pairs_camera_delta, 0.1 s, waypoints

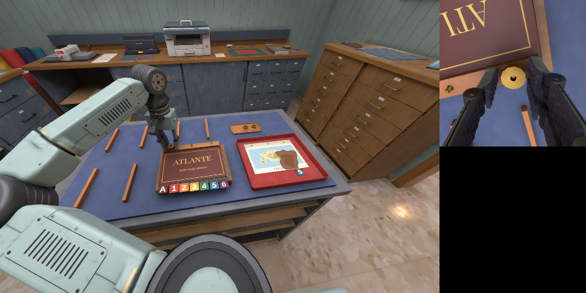R -191 -8 571, 0 71 71, -100 -7 7, 33. Base. Camera 1350, 0 -71 -71

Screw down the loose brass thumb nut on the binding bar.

position x=+0 y=+0 z=+0 rotation rx=+0.0 ry=-30.5 rz=-30.5 | base forward=+1 left=+0 turn_left=+0.0
